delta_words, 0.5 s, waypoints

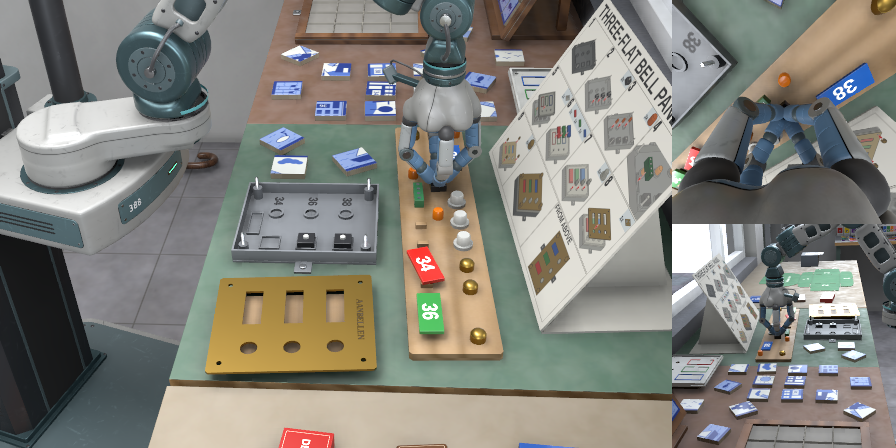R 136 686 1055, 0 100 0, 100 0 4, 5, tips 0 -12 156, 11 0 155, 0 12 155, -11 0 155. Base. Camera 725, -2 59 80, 100 3 0

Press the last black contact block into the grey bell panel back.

R right 3 down 1 away 12 open 3t500498501i504500503m500502502r497500502 B500500500
